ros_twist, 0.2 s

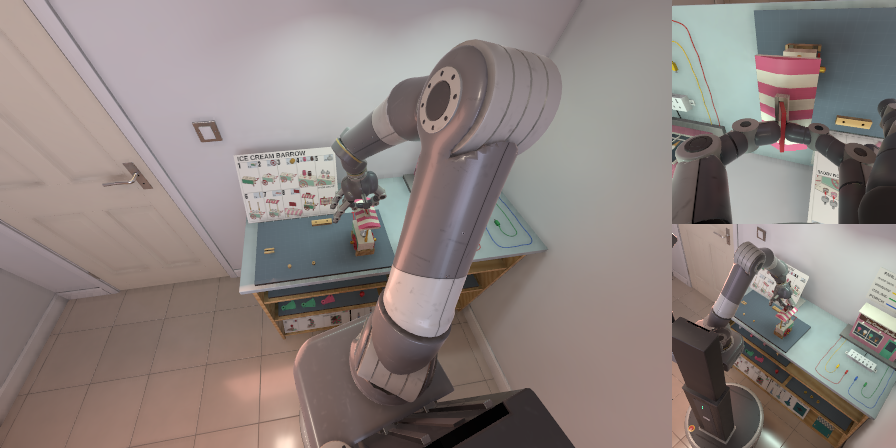R 520 -177 243, 7 -26 -96, 26 94 -24, 1, tips 0 -15 158, 30 110 168, 0 10 160, -30 111 168. Base. Head -21 52. Camera 11 129 882, 58 -23 -78, -36 -93 0

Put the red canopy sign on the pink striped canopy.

twist: {linear: {x: -0.003, y: -0.005, z: -0.011}, angular: {x: 0.55, y: -0.03, z: 0.07}}
gripper: {position: 0.000}
thumb: {thumb_x: 0.000, thumb_y: 0.000, thumb_z: 0.000}
index: {index_x: 0.000, index_y: 0.000, index_z: 0.000}
middle: {middle_x: 0.000, middle_y: 0.000, middle_z: 0.000}
ring: {ring_x: 0.000, ring_y: 0.000, ring_z: 0.000}
cmd_vel: {linear: {x: 0.000, y: 0.000}, angular: {z: 0.00}}
head: {pan: 0.00, tilt: 0.00}
